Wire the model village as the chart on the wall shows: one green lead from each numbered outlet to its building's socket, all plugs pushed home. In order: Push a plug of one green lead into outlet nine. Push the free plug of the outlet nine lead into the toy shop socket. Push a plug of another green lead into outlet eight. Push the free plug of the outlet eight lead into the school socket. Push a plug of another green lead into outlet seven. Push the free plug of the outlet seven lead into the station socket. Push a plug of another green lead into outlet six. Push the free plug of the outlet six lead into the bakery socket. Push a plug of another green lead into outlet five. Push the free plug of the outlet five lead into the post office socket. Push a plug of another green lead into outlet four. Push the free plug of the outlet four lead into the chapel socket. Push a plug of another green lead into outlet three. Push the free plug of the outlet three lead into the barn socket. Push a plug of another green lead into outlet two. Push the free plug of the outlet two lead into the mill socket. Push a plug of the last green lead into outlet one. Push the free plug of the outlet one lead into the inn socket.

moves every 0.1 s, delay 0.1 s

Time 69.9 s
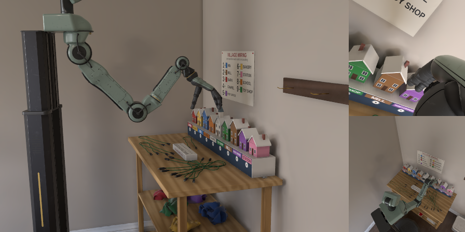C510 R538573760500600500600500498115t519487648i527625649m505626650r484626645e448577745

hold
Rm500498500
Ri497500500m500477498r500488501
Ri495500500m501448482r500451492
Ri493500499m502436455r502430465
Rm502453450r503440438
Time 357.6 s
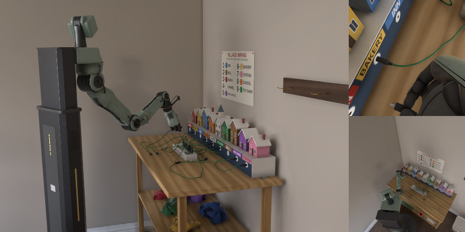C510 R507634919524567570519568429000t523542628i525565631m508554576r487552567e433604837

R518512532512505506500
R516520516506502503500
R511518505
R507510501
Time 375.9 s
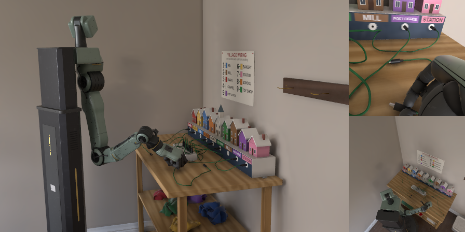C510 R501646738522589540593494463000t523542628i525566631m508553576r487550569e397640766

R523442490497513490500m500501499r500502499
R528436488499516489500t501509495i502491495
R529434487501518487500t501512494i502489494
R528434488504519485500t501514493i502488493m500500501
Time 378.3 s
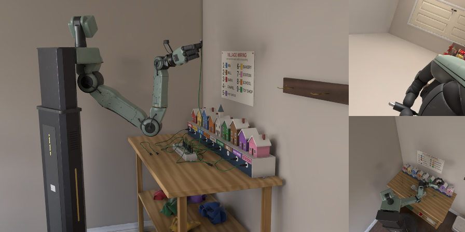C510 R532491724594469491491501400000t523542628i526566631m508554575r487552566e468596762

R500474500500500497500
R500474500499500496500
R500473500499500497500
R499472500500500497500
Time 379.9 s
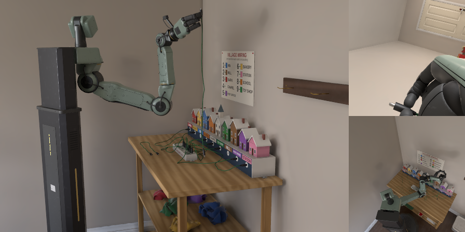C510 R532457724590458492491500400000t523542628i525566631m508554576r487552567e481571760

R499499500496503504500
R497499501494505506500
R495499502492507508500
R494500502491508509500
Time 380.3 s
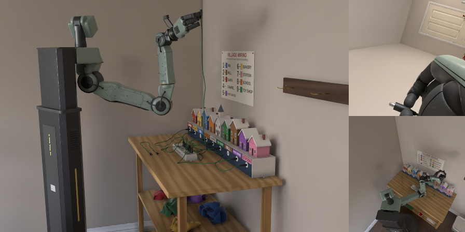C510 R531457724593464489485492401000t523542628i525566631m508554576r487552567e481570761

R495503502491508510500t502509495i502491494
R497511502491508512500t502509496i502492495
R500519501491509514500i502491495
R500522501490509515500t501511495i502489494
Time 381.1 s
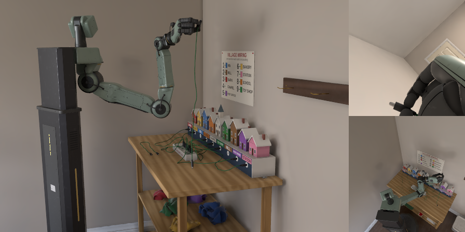C510 R529472724595498470473455415000t523542628i525566631m508554576r487552567e479577766

R502513504490508517500t502513493i503488492
R503512503490508518500t501509496i502491495m500500499
R504512504490507518500t501508496i501492495
R500514513492504514500i498491495
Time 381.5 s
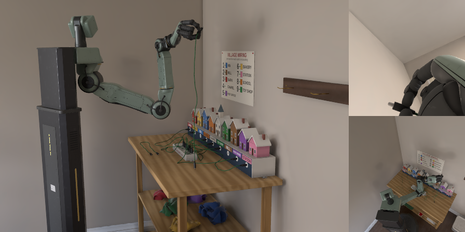C510 R530479725589518458478436426000t523542629i527566631m508554575r487552567e479577770

R494519525494500510500i500492495m500500501
R488527540492497510500
R485535552490496513500t501509496i501491495
R484541557489495515500
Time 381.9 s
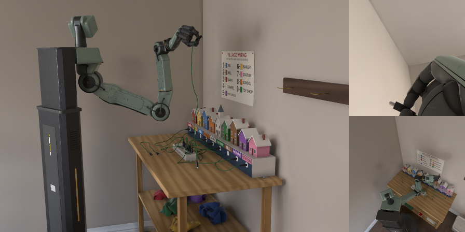C510 R527490739585529455491425435000t523542628i525566631m508554576r487552567e475587784

R484544557488494516500t502511495i502489494
R486547554487494518500t502513493i503488492
R487550552486494520500t502515492i503486491
R488552551485494520500t502517491i502484489
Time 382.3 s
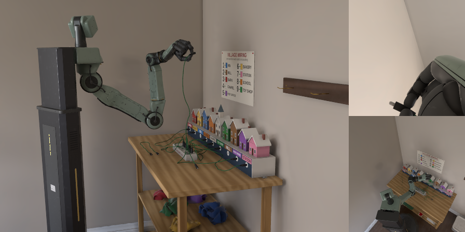C510 R520511763579541455517414451000t524542628i529566631m508554576r487552567e461602801

R488554551484493520500t502519489i499482487
R488555550482493521500i502482488
R487556548481492521500
R483558544480492521500
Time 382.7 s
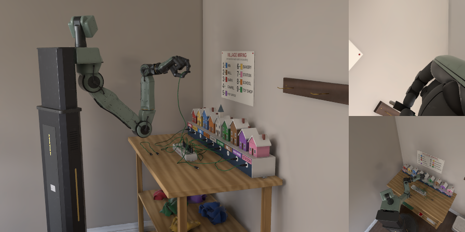C510 R514535786569552450547415477000t523543628i525566631m508554576r487552567e441617809

R479559541480492520500
R477559540481490517500
R476559539483489515500
R476559539486489514500
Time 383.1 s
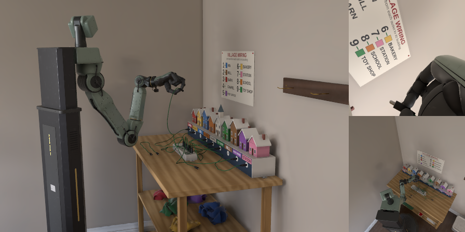C510 R505561804562554443570429510000t523543628i525566631m508554576r487552567e418630806

R478560540488489513500
R485561541487490514500
R493562542485491514500
R505565540484494514500
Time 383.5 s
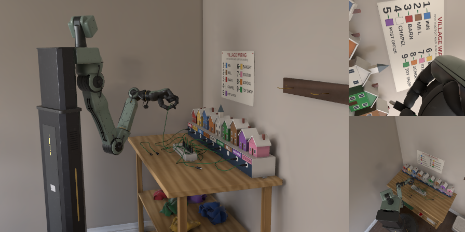C510 R497587822560553441579449535000t523543628i525566631m508554576r487552567e403636799

R514566535483497515500
R520565525483500515500
R522563516483501514500
R521552499487503511500
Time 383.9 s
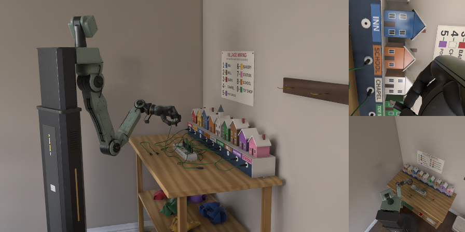C510 R503616834551547428586479547000t523543628i525566631m508554576r487552567e404636801

R519538483492505508500
R514524480496505505500
R508513486498503503500
R504505494t503517491i503483488
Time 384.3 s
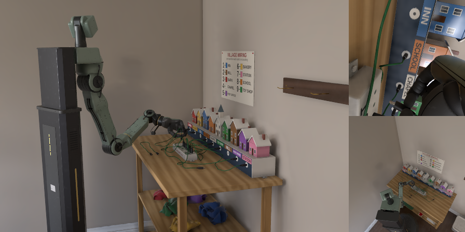C510 R509631828540543419591494542000t523543628i525566631m508554576r487552567e407636800

Rt503513493i503486491m500500499
Rt502509496i501490494m500500498r500500499
Rt502508497i502492495m500500499
hold
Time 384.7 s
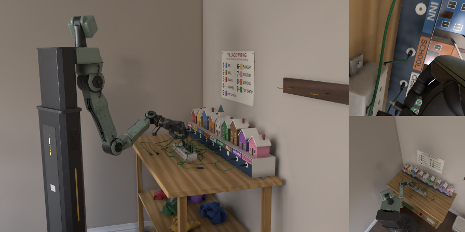C510 R510632827540543419591495542000t524542628i525566631m508554575r487552567e407636799

Rm500500501r500500501
hold
hold
hold
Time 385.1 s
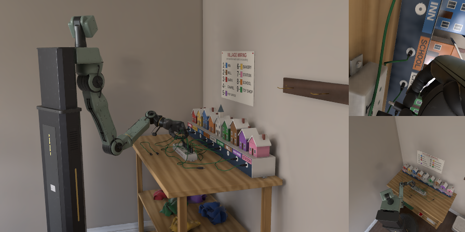C510 R510632827540543419591495542000t524542629i526566631m508554575r487552567e407636799

R500503499495500501500
R499507499492500503500
R499508499494500502500
R500507500497500501500
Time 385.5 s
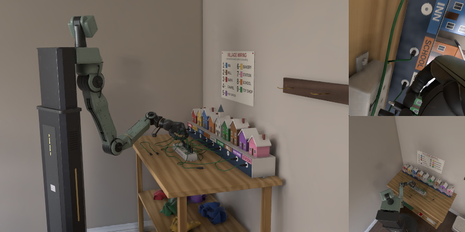C510 R510633827539538416591500542000t524542629i526566631m508554575r487552567e407636800

R500506500
R500504500
R499504500
R499504501
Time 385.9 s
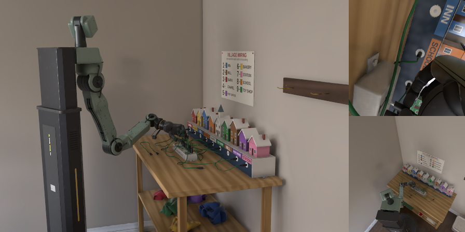C510 R510636827539537415591502542000t524542629i526566631m508554575r487552567e407636799

R499504501t502509496i501490494
Rt502511494i501488492
Rt503513494i502486491
Rt503515492i503485490
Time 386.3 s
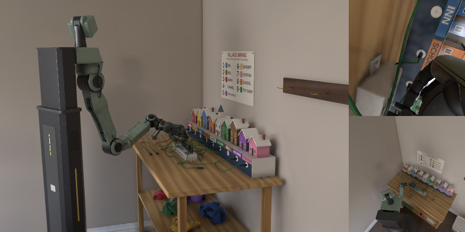C510 R509636827539537415591501542000t523542629i525566631m508554575r487552567e406636799

Rt504517491i504484489
Rt503518490i504482488
R500502501
R500503501t504518490
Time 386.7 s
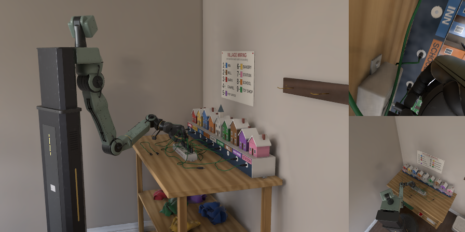C510 R509636827539537415591501542000t523543629i525566631m508554575r487552567e406636799

R499504501i504482487
R499506501
R499509500
R498511500
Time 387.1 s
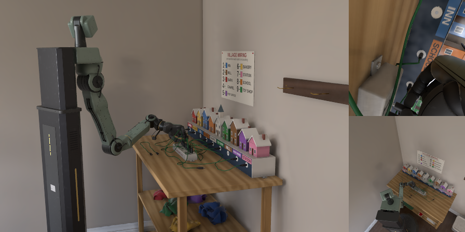C510 R509637827539537415591501542000t523543628i525566631m508554575r487552567e406636799

R498512500
R499513500
hold
Rt503518490
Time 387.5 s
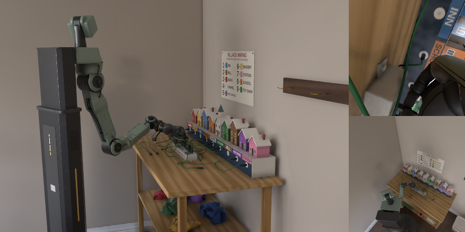C510 R509639827539537415591500542000t522543628i525567631m508554575r487552567e406636799

hold
hold
R499504500t503513493i503485491
R499500500t501505498i501495497
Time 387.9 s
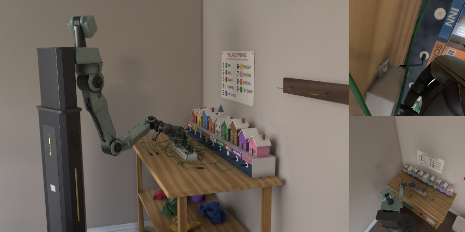C510 R509639827539537416591500542000t520543628i525567631m508554575r487552567e406636799

R499500500t500499500i499500500
Ri500501500
Rt500499500i500501500
Rt500498500i500501500
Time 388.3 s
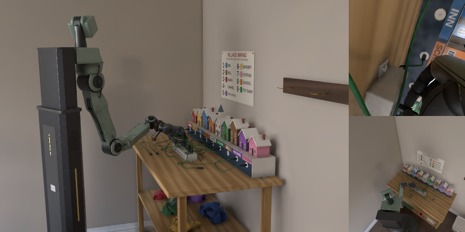C510 R509639828539537415591501542000t521542628i525568632m508554575r487552567e406636799

R499499502t500496500i499503499
R497498506t501493500i499509499m500499504r500498503
R492494516t501492502i499510499m500498508r500497507
R487487523t501495500i499507499m500498509r500497508
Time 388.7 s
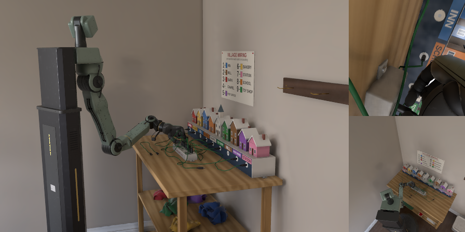C510 R508638829538537415591502542008t521537628i524574631m508554578r487551569e406635801

R482474518504503497500t501499500i500502500m500499508r500498508
R477463504509508494500m500500506
R477462479514513492500r500500503
R480469456518517489500m499501502r500500502
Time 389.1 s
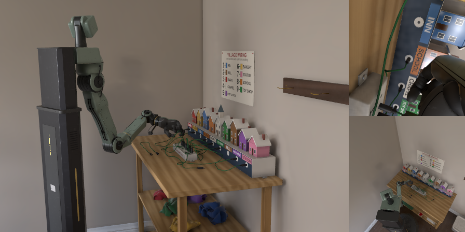C510 R499626834535542416593492535012t522535628i523579631m508552588r487548578e406634804

R487477445520519487500
R493483443521520487500m500500501
R498488444521521487500
R502492446521521486500
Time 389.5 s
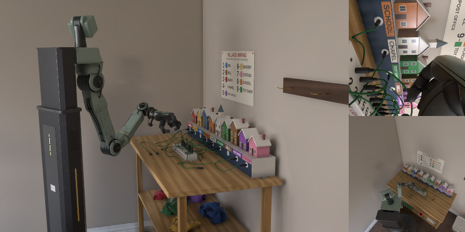C510 R493617811523563425595468502012t522535628i524578631m508552589r487548580e404637796

R505494447521521486500
R507496447521521486500
R508497448522521486500
R507498449522520486500
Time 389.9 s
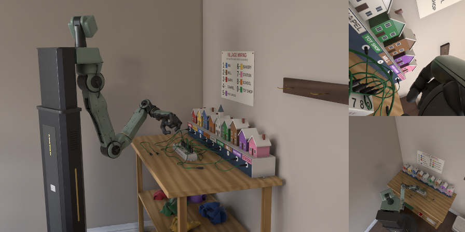C510 R495616789517581443580455461012t522535628i524578631m508552589r487548580e406638790

R507499449521520486500
R508500448521520486500
R511503448521520486500
R513507448521520486500
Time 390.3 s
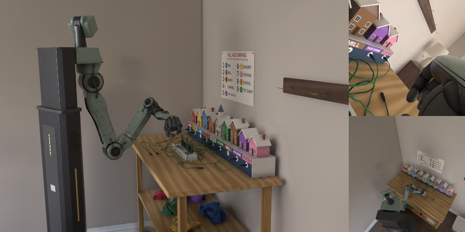C510 R498617768522592467554460426012t522535628i524578631m508552589r487548580e410638784

R517513449521520486500
R521520450521520486500
R526529455521520487500
R529536461519519487500
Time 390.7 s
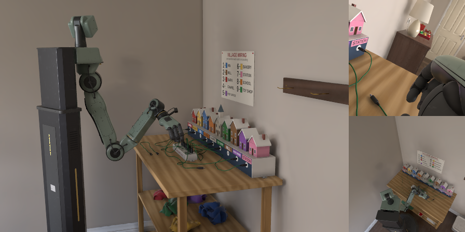C510 R507624747535593489522481404012t522535628i524578631m508552589r487548580e414637776

R525539471515515490500
R517537480510510493500
R508526490505505495500
R502515497
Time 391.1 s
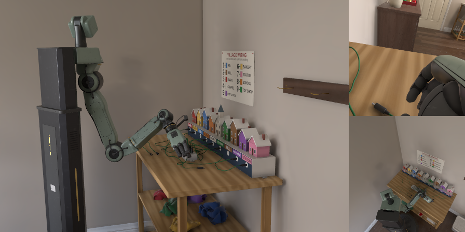C510 R516640736546589500501500400012t522535628i524578631m508552589r487548580e413637772

R499507499
hold
hold
hold
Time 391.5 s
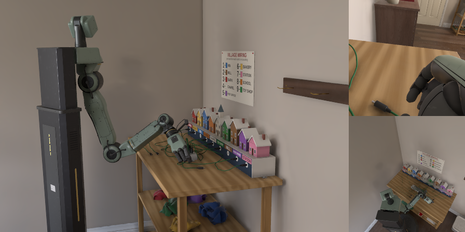C510 R517642736547588500501500400012t522535628i524578631m508552589r487548580e412638772

R506502499
R514505497
R523509495
R527513495
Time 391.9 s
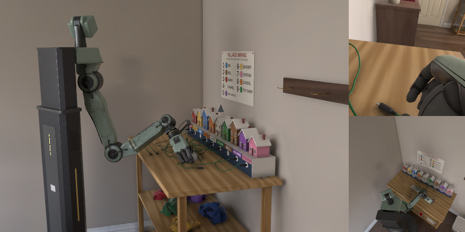C510 R522645735547588500501500400012t522535628i524578631m508552589r487548580e416636772

R520517496
R510518498
R503513500500500500500
R501508500
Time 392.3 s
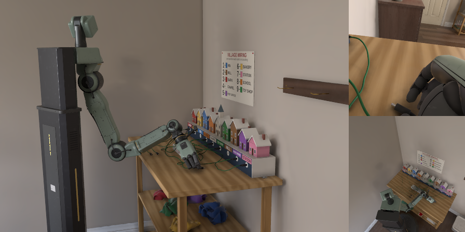C510 R528651734547589500501500400012t522535628i524578631m508552589r487548580e418636771

hold
R500501500
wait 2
Rt500503500i500496500
R500501500t500504500i500495500
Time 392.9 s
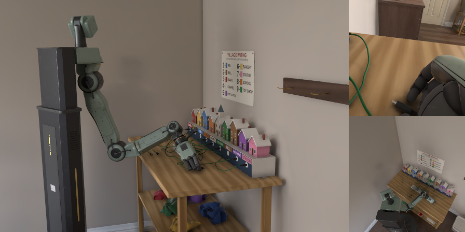C510 R528652734547588500501500400011t522535628i524578631m508552589r487548580e418636771

Ri501495500
Ri501495500
R500501500i501495500
Rt499502500i500495500
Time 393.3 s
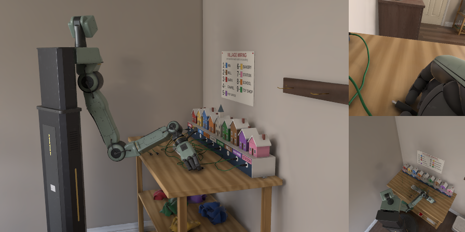C510 R528652734547588501501500400004t523539628i524572631m508552589r487548580e418636771

Ri500495500
Rt499503500i500495500
Rt500499501i500499500
Rt500506497i501494496m500500498r500500498
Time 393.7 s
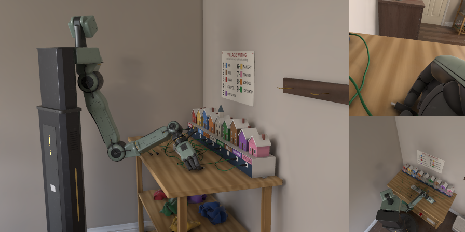C510 R528652734547588500501500400001t522540628i525567631m508552589r487548580e418636771

Rt502513494i503488492m500500496r500500496
Rt502519490i504483489
Rt502513494i502488493m500500496r500500496
Rt502515493i502486492m500500496r500500497
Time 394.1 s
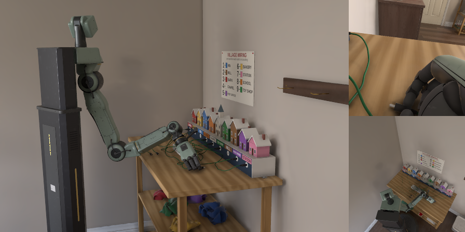C510 R528653734547588501501500400000t522542627i526566630m508552586r487548576e418636771

Rt502511496i502489495m500500496r500500497
Rm500500496r500501497
Rt502514494i503487492m500500496r500501497
R500498500t502516492i502485490m500500496r500501497
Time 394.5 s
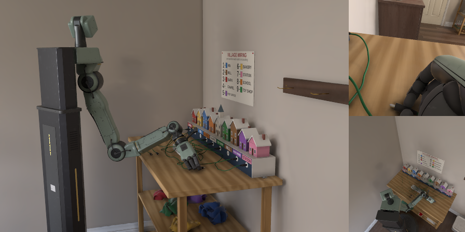C510 R528652734547588500501500400000t523542628i526566631m508552580r487549572e418636771

R501494501t503517491i503483489m500500497r500501497
R503485503500499500500i504484489m500501497
R507476507t502512494i503488493r500501498
R518472518503496501500t502508496i502492495m500501498r500501498
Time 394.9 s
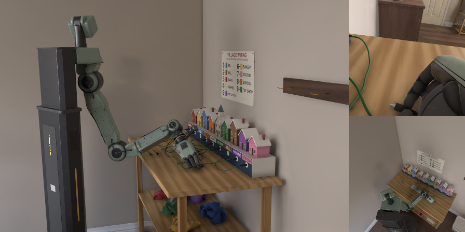C510 R529648735547588501502500400000t522542628i525565631m508553576r487550569e421634772

R530472529506493503500t501508496m500501499r500501498
R536476535507492504500r500501499
R539480537508491504500t502510495i500490494
R540487536508491503500t502512494i501489493m500500501
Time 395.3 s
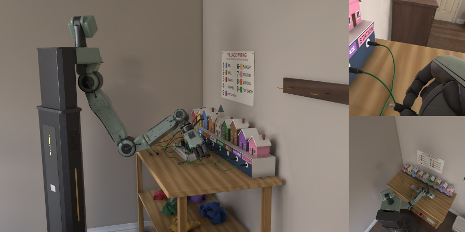C510 R543637748542590513511509401000t522542628i526566631m508554575r487551567e439626773

R539496533506492503500t502515493i502485491r500500501
R530510522504495502500t502517492i503484490
R519520510t503519490i504482488
R509517503t503520489i504481487
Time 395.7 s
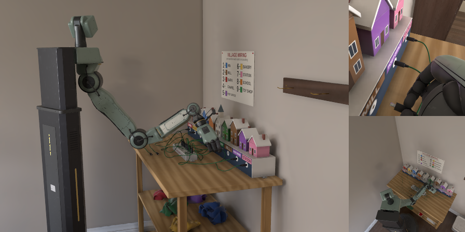C510 R557638760536590524520517404000t522542628i525566631m508554576r487552567e449619775

R504509501
Rt503518491i504482489
R500502499500500499500t502514493i503486491m500500499r500501499
R500500499t501510496i502489494
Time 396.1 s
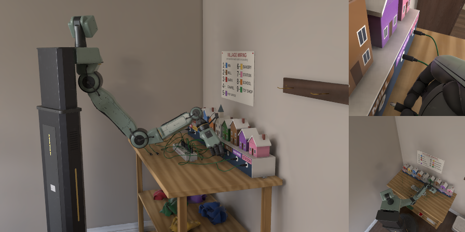C510 R559641761537590524520517404000t522543628i525566631m508554576r487552567e448619775

hold
hold
R502500501499498502500r500499500
R505499502498496505500
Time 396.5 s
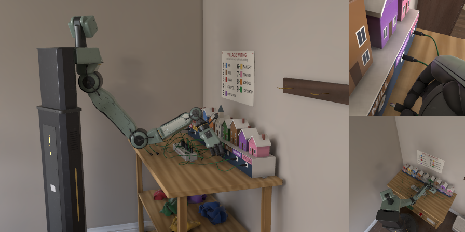C510 R559641761537590524521517404000t522542629i525566632m508554575r487553567e449619775

R506499502499496504500
R505500502500498502500
R504500501
R504499501
